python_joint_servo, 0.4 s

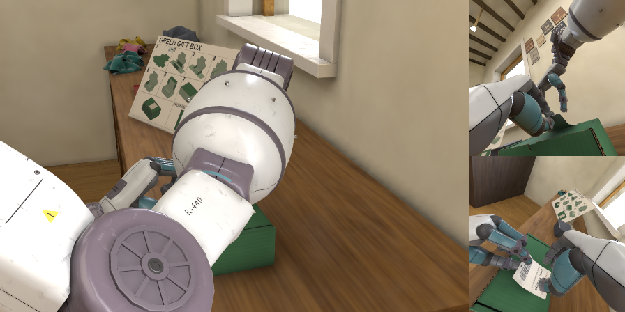R joints 62 32 -47 95 70 -71 -30, 700 -49 138, 1 0 -100, 30 95 0, 36, tips 21 30 153, 30 86 154, 6 86 154. L joints 16 12 -41 104 78 44 -68, 631 -37 124, 94 -11 -33, -35 -15 -93, 4, tips 21 -41 153, 24 -76 155, 8 -54 93. Torso joints 514. Base. Camera 248 -772 535, 50 78 -38, 84 -54 -1
right.servo_j([1.074, 0.562, -0.824, 1.666, 1.223, -1.242, -0.524])
right.gripper.move(0.036)
right.move_thumb(0.021, 0.030, 0.153)
right.move_index(0.030, 0.086, 0.154)
right.move_middle(0.006, 0.086, 0.154)
left.servo_j([0.284, 0.208, -0.721, 1.810, 1.356, 0.768, -1.180])
left.gripper.move(0.004)
left.move_thumb(0.021, -0.041, 0.153)
left.move_index(0.024, -0.076, 0.155)
left.move_middle(0.008, -0.054, 0.093)
torso.move(0.514)
base.move(0.000, 0.000, 0.000)

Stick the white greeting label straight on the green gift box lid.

right.servo_j([1.037, 0.558, -0.836, 1.649, 1.210, -1.206, -0.547])
right.move_thumb(0.021, 0.029, 0.153)
left.servo_j([0.268, 0.203, -0.704, 1.829, 1.429, 0.728, -1.261])
left.move_thumb(0.021, -0.040, 0.153)
